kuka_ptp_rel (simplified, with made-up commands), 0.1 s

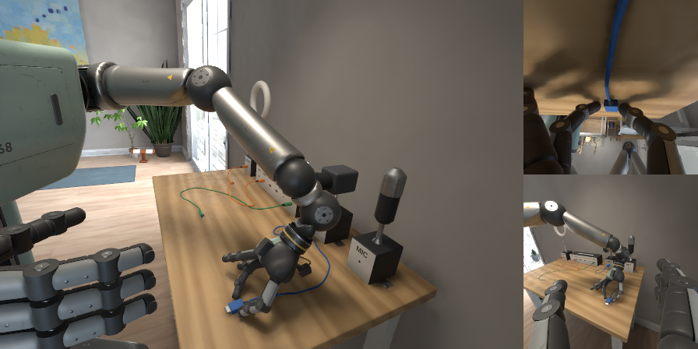R joints -15 37 46 139 -65 24 155, 420 -234 274, 56 82 -7, 83 -56 4, 126, tips 0 -75 145, 23 74 147, 0 74 147, -23 74 147. L joints 98 -8 -147 53 -21 77 -63, 534 -40 17, -58 -26 -77, 41 -91 1, 25, tips 0 21 145, 23 -103 129, 0 -22 147, -23 -103 129. Torso joints 657. Base. Camera 581 -414 426, -6 93 -35, 99 9 6

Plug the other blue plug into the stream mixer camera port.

R: PTP_REL {A1 -0.02, A2 -0.02, A3 0.04, A4 0.06, A5 0.00, A6 0.00, A7 0.03}
L: PTP_REL {A1 0.05, A2 0.05, A3 0.03, A4 0.12, A5 -0.01, A6 -0.07, A7 0.00}
L: GRIP(4.6)
L: SET_thumb({thumb_x 0.0, thumb_y -1.8, thumb_z 0.0})
